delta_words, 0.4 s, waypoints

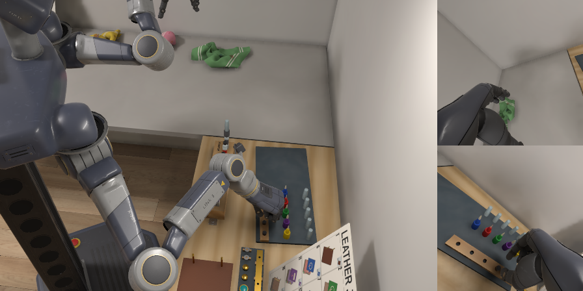R 135 975 678, -1 100 1, 100 1 -6, 7, tips 15 31 124, 15 63 126, 6 43 74, -10 40 66, -21 40 59. L -124 660 1224, 0 100 0, -91 0 -40, 96, tips 15 12 123, 21 -106 124, 4 -106 125, -13 -107 122, -28 -104 102. Base. Camera 1041, 0 72 69, 100 0 0

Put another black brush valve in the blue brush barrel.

R left 2 down 39 near 1 tipnear 1 close 1t500500500i500500500m500500500r500499501l500500500 L right 0 B500500500
